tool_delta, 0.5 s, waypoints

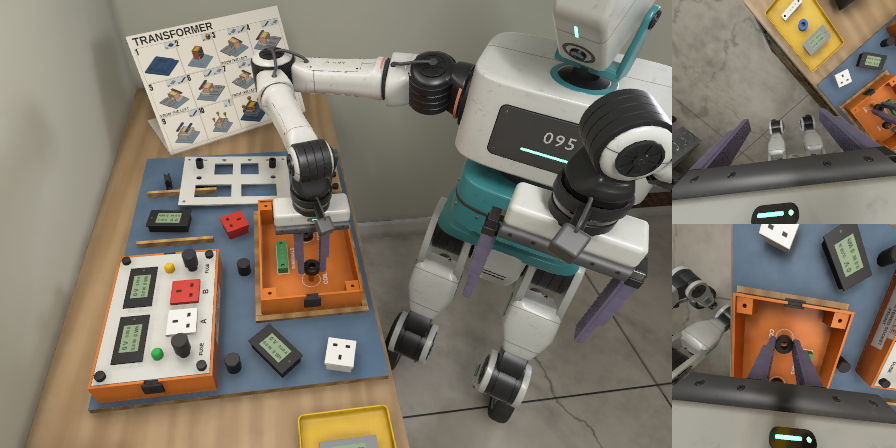R -22 705 571, 0 100 1, -99 0 -14, 31. L 255 477 326, 0 100 0, -89 0 45, 128. Base. Camera 771, 3 72 70, 100 -4 0

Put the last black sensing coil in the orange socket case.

R500500506500501501489 L500499501500500500500 B500500500
